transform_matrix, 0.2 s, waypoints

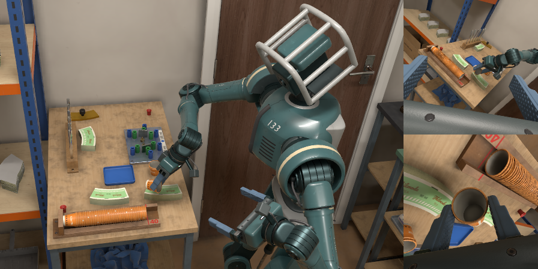R 438 -76 107, 47 2 -88, 52 80 30, 45. L 297 339 395, 60 -77 -20, -75 -63 20, 110. Base. Camera 554 1231 1287, -15 -79 -59, -99 14 7
right matrix: -0.707 0.525 0.474 0.438 0.603 0.797 0.017 -0.076 -0.369 0.299 -0.880 0.107; gripper: 0.045
left matrix: 0.285 -0.749 0.598 0.297 -0.033 -0.631 -0.775 0.339 0.958 0.201 -0.205 0.395; gripper: 0.110
base: 0.000 0.000 0.000

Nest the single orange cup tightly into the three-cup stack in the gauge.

right matrix: -0.769 0.409 0.491 0.431 0.465 0.885 -0.010 -0.061 -0.438 0.220 -0.871 0.099
